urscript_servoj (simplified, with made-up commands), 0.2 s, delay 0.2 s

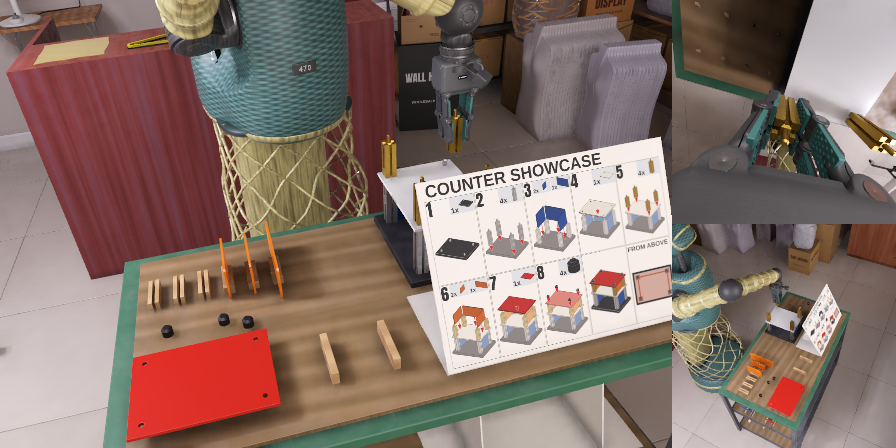R joints 126 6 60 107 -58 -59 91, 588 171 993, 0 1 -100, -16 -99 -1, 22. Torso joints 612. Camera 1474 -425 1491, -78 29 -56, 39 92 -8
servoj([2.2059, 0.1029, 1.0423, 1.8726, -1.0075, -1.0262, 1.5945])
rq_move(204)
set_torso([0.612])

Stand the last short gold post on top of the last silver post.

servoj([2.2097, 0.1260, 1.0244, 1.9082, -1.0186, -1.0140, 1.5971])
rq_move(226)
